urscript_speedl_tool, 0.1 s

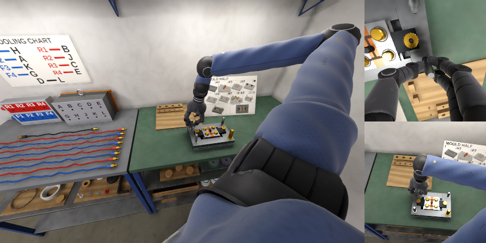R 65 520 589, -12 99 4, -99 -12 9, 2, tips 0 -12 175, 15 13 178, -15 10 176. Base. Head -44 40. Camera 608, 0 65 76, 100 0 0

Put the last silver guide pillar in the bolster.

speedl(in_tool([-0.001, -0.009, 0.029, 0.00, 0.00, 0.00]), a=5)
rq_move(255)
set_thumb([0.000, 0.000, 0.000])
set_index([0.000, 0.000, 0.000])
set_middle([0.000, 0.000, 0.000])
set_base([0.000, 0.000, 0.00])
set_head([0.00, 0.00])
